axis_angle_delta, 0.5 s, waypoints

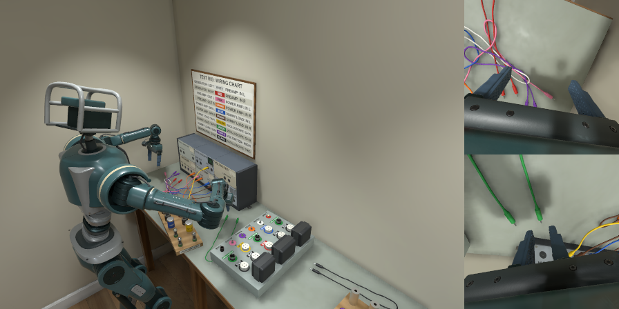R 526 -205 878, 33 20 -92, -52 85 0, 26. L 460 394 958, -21 -1 -98, -2 100 0, 98. Base. Camera -243 -1115 1779, 60 66 -44, 73 -68 -2

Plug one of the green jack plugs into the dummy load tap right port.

right position: 1.0 0.3 -6.7; rotation: 0.04 -0.27 -0.96 0.4
left position: 0.0 0.0 0.0
base: 0.0 0.0 0.0
